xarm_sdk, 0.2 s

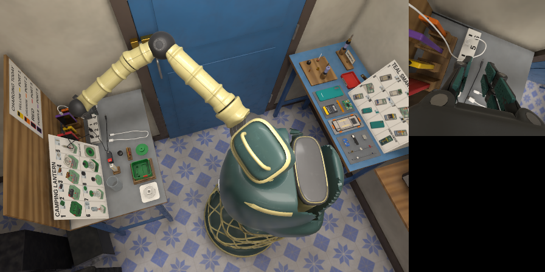R 875 -432 995, 15 -42 -90, -94 -34 0, 31. Base. Camera 252 319 2322, 1 -41 -91, -100 1 -1
arm.set_servo_cartesian([874.9, -431.9, 995.0, -179.7, -26.4, -70.5])
arm.set_gripper_position(237)
base.move(0.0, 0.0, 0.0)

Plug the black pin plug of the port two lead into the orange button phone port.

arm.set_servo_cartesian([858.7, -438.3, 957.5, -180.4, -41.4, -69.0])
base.move(-0.1, 0.0, 0.0)
